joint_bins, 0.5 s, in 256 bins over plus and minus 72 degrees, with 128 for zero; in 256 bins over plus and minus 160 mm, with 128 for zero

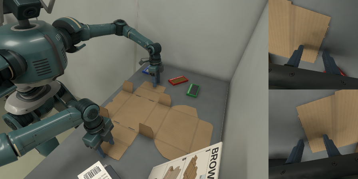R joints 80 47 -89 112 -109 77 -106, 460 -163 23, 21 7 -97, 11 99 10, 50. L joints 85 62 -94 91 -92 68 -158, 521 346 23, 20 -11 -97, 12 99 -9, 50. Torso joints 333. Base. Camera 682 -477 596, -28 75 -60, 93 37 3

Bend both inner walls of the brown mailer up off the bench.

127 124 127 126 126 127 130 116 126 126 128 129 126 126 132 116 128 128 128 128
